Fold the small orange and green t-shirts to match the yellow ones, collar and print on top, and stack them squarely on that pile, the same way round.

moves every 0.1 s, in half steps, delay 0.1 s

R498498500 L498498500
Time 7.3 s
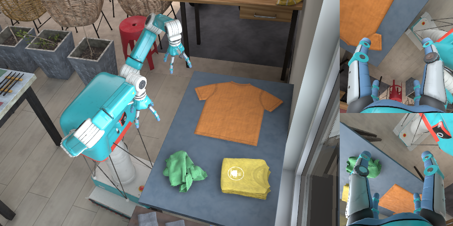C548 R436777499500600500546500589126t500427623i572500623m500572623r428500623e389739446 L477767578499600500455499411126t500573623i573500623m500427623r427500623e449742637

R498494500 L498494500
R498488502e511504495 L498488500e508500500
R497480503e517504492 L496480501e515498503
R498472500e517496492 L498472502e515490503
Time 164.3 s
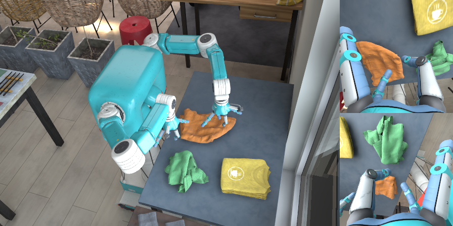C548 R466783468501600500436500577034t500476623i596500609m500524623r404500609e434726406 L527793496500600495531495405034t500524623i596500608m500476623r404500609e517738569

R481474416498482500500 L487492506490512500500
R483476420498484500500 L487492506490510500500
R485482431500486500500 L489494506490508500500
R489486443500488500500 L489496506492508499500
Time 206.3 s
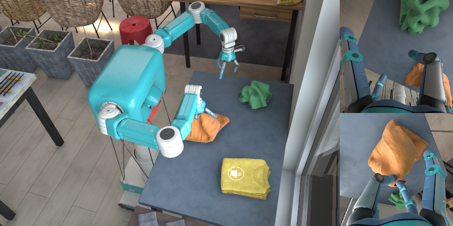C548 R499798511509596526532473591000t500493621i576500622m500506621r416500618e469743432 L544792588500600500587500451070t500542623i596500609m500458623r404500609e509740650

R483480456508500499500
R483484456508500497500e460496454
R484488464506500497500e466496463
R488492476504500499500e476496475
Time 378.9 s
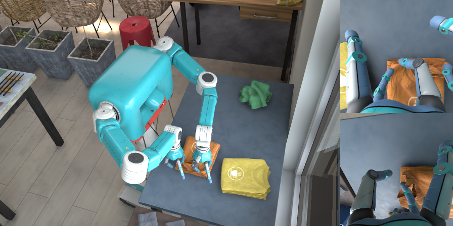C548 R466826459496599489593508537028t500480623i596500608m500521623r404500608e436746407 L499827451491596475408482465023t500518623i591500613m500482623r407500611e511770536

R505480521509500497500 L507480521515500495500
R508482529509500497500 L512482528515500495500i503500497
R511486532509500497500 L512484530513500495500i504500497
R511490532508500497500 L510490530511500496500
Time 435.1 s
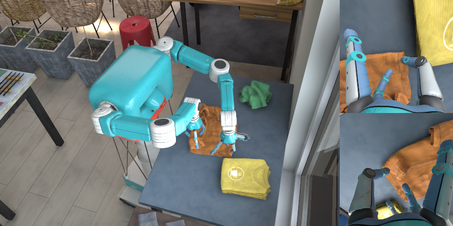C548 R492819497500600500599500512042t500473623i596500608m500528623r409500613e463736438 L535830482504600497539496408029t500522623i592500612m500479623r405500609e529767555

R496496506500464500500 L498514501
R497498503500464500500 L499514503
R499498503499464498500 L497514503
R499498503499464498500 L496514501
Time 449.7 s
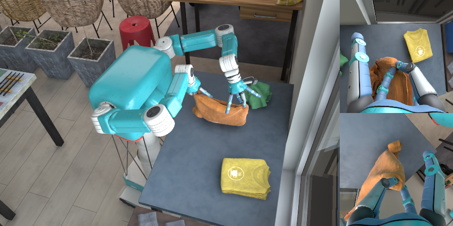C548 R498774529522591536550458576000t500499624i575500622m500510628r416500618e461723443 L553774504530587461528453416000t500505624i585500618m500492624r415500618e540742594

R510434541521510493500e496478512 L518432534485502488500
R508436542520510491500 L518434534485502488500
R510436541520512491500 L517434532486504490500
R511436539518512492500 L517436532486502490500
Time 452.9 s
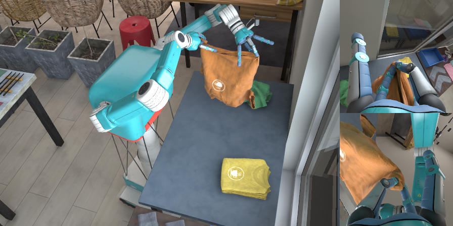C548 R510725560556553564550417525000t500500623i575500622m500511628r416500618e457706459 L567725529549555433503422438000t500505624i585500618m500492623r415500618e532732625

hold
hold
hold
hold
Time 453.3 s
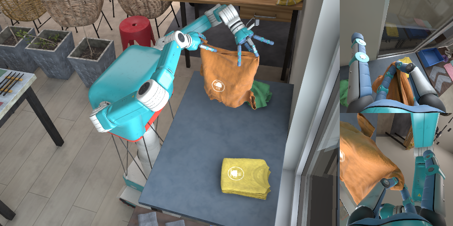C548 R510725560556553564550417525000t500500623i575500622m500511628r416500618e457706459 L567725529549555433503422438000t500505624i585500618m500492623r415500618e532732625

hold
hold
hold
hold
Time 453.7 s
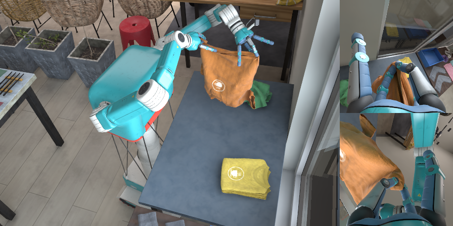C548 R510725560556553564550417525000t500500623i575500622m500511628r416500618e457706459 L567725529549555433503422438000t500505624i585500618m500492623r415500618e532732625

hold
hold
hold
hold
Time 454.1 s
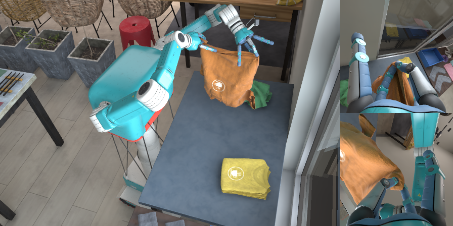C548 R510725560556553564550417525000t500500623i575500622m500511628r416500618e457706459 L567724529549555433503422438000t500505624i585500618m500492623r415500618e532732625

hold
hold
hold
hold
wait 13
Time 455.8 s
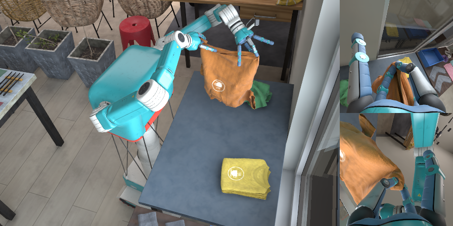C548 R510725560556553564550417525000t500500623i575500622m500511628r416500618e457706459 L567725529549555433503422438000t500505624i585500618m500492623r415500618e532732625

R499506498498500501500 L501506497
R502512495496500501500 L504512494502500499500
R503518490495500504500 L505518490503498501500
R504520488495500504500 L504520488503498501500
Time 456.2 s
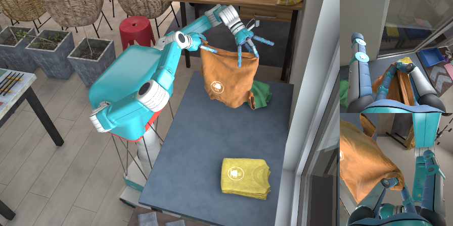C548 R511726560556554563551418525000t500500623i575500622m500511628r416500619e458706459 L568726528549556433503422437000t500505624i585500618m500492623r415500618e532732625

R507524483493502504500 L504524486504498499500
R506528481491502503500 L505528484504498499500
R505534477489502504500 L503532478504498499500
R504536475489502506500 L500534477504498499500
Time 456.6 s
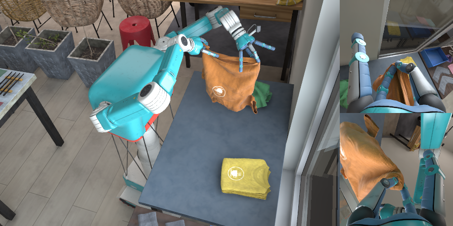C548 R513731556555558560553420529000t500500623i575500622m500511628r417500619e459708457 L569731525550557435504424436000t500505624i585500618m500492623r415500618e533734623

R499536473488500508500 L495538474506498500500
R493538468487500511500 L492540471508500504500
R489540461486502513500e496504482 L489540461506500506500
R485544456484502514500e494502481 L487542456507500508500
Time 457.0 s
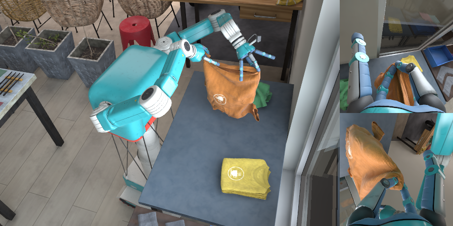C548 R513740550551566555557426535000t500500623i575500622m500511628r417500619e459711454 L569740520550560438505427432000t500505624i585500618m500492623r415500618e536736618

R485542455482500515500 L484542453507502508500e511504458
R485542455484500516500 L482542453507502508500e510506456
R481542456486500513500 L481542456505502509500
R479544457485498511500 L479544457503502509500
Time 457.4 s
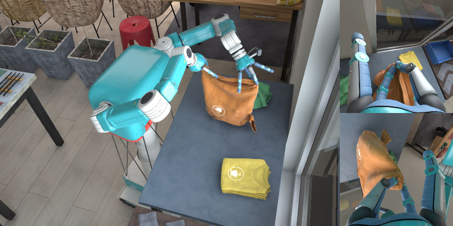C548 R510750540544577546565438543000t500500623i575500622m500511628r417500619e458712450 L566750510546567441509430429000t500505624i585500618m500492623r415500618e538738609

R476542460485498511500 L476544460503504508500
R473542463487500511500 L472542461503504508500
R471542464487500511500 L471542464503504508500
R469542464487498511500 L468542462503502508500
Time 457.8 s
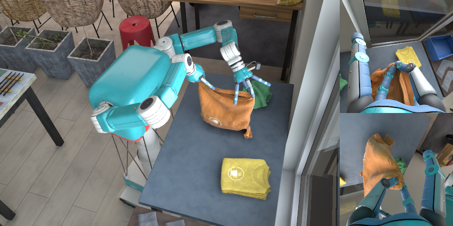C548 R505760531536585538569448550000t500500623i575500622m500511628r417500619e457714445 L561760501540571442512433427000t500505624i585500618m500492623r415500618e540742601

R467542465487498511500 L466542463503502508500
R465542465487498511500e492502484 L465542465503504508500
R463542466487498511500 L463542466503504508500
R463542466487500511500 L461542467503504508500
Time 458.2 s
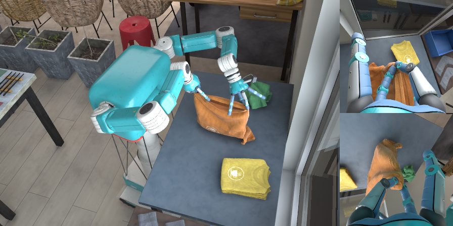C548 R498770523529591530572459555000t500500623i575500622m500511628r417500619e456716440 L554770492534574442514435425000t500505624i585500618m500492623r415500618e541746593

R462542464487500511500 L462542464503504508500
R464542464487498511500 L464542464503504508500
R465542465487498511500 L464542464503502508500
R467544465487498511500 L466542463502502506500
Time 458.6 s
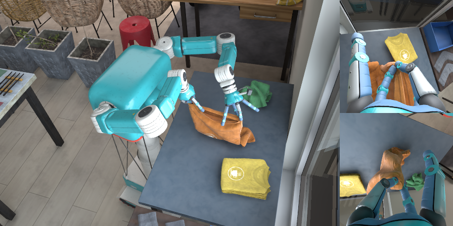C548 R490780515521595521575470559000t500500623i575500622m500511628r417500619e455718437 L546780484528577443515438423000t500505624i585500618m500492623r415500618e540751585

R470542462488498508500 L468542462500504506500
R471542459489498506500 L470544462499504504500
R472542461491500505500e491510480 L472544461499504503500
R470544462493500504500e489508480 L472544461497504503500
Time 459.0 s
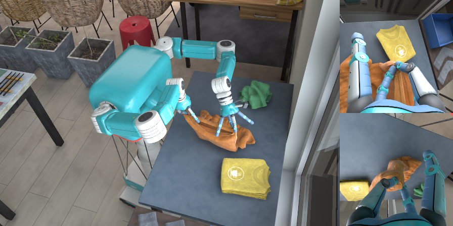C548 R484790506515598513575480563000t500500623i575500622m500511628r417500619e454721433 L539790476524579443516439422000t500505624i585500618m500492623r415500618e539756577

R472544461495498504500e490518476 L472546461
R472542461495498504500 L471548459497502503500
R473542458493500504500 L473546458497504503500
R473544458493500504500 L474546460497504503500
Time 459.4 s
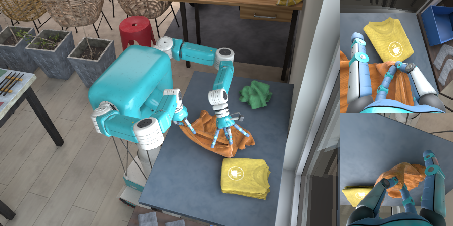C548 R478799498512599509575485564000t500500623i575500622m500511628r417500619e452724427 L534800467521578441516438423000t500505624i585500618m500492623r415500618e536763569

R474542460492498503500 L474544460
R471542459492498503500 L471542459496502501500
R473542458493498504500 L471540459496504501500
R473542458495498504500 L473538458497504503500
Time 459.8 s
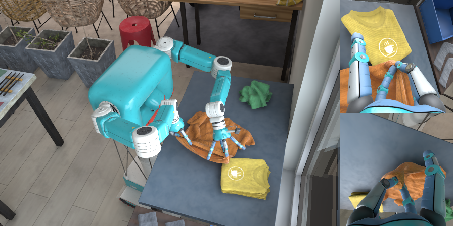C548 R472809488510599504575490565000t500500623i575500622m500511628r417500619e449729422 L528811458518577439515437424000t500505624i585500618m500492623r415500618e532770561

R473542458495500504500 L473532458497502503500
R475540458495500504500 L471530459496502501500
R476538460498500505500 L474526462494502500500
R477536463499500504500e478518478 L475522464494502500500
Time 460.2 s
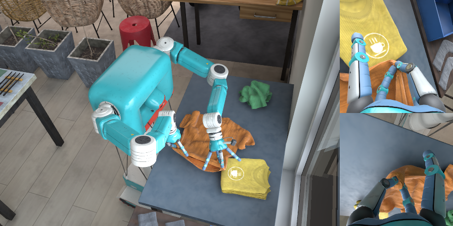C548 R467819479506600501575495566000t500500623i575500622m500511628r417500619e445735416 L522819449515576437515436425000t500505624i585500618m500492623r415500618e526775553

R480532465499500504500 L476518466494500500500e476510474
R481526469499500504500 L479514469494500500500
R484522472499500504500 L483510474494500500500
R485522475499500504500 L484510478
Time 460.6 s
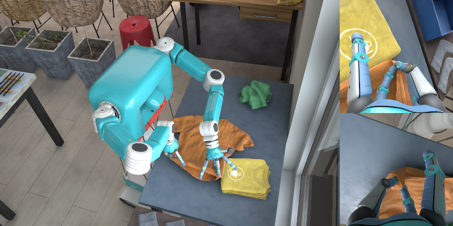C548 R462826471503600500575497566000t500500623i575500622m500511628r417500619e440738411 L518824441515573434514432428000t500505624i585500618m500492623r415500618e520777547

R488518479 L487508481496500499500
R490514482499500503500 L488504483
R491510486 L489504487498500501500
R492508490 L492500490498502501500
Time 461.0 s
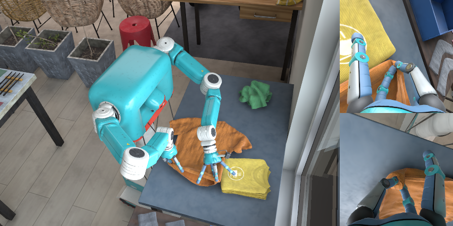C548 R460831466501600500575499566000t500500623i575500622m500511628r417500619e437741408 L515826437514572432514430430000t500505624i585500618m500492623r415500618e517779544

L496498495
hold
L498496501
hold
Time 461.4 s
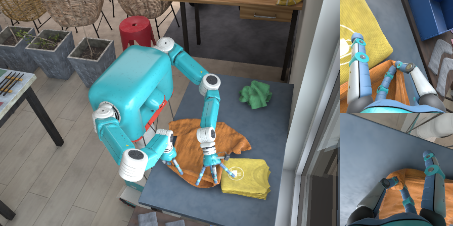C548 R459832465500600500575500566000t500500623i575500622m500511628r417500619e435742408 L514827435514571431514430430000t500505624i585500618m500492623r415500618e515780543

hold
hold
hold
hold
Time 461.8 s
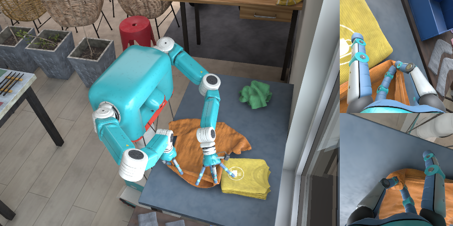C548 R459832465500600500575500566000t500500623i575500622m500511628r417500619e436742408 L514827435514571431514430430000t500505624i585500618m500492623r415500618e515779543

hold
hold
hold
hold
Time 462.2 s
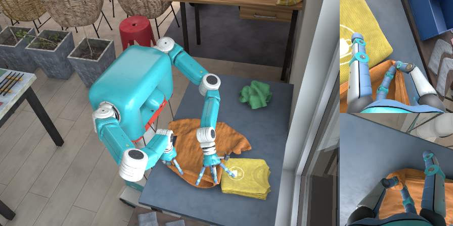C548 R459832465500600500575500566000t500500623i575500622m500511628r417500619e436742408 L514827435514571431514430430000t500505624i585500618m500492623r415500618e515779543

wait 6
R497500499 L496500499
R496502499t500522481i505500497m500457462r496500497 L494500500t500476480i502500498m500533470r498500498
R493502498t500501494i512500494m500481484r491500494 L491502499t500496493i507500495m500511490r496500497
R491504499t500483500i516500491m500506494r492500494 L489502498t500513499m500491499r491500493
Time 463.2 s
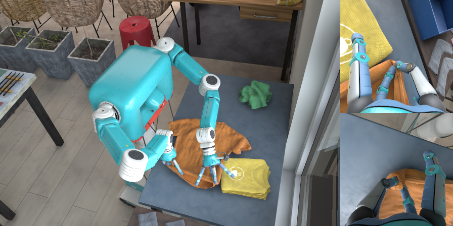C548 R458833465500600500575500566000t500500623i577500621m500511628r416500618e435742408 L514827435514571431514430430000t500506624i585500618m500492623r415500618e515780543

R489504498t500479500i514500490m500511495 L489502498t500515500i507500495m500486501
R489504498t500478502i511500491m500513497 L489502498t500516501m500483502
R490504497t500489501m500510500 L487504498t500507501i504500497m500490502r495500496
R491504499t500498501m500504501r497500497 L487504498t500501500i503500497m500497500
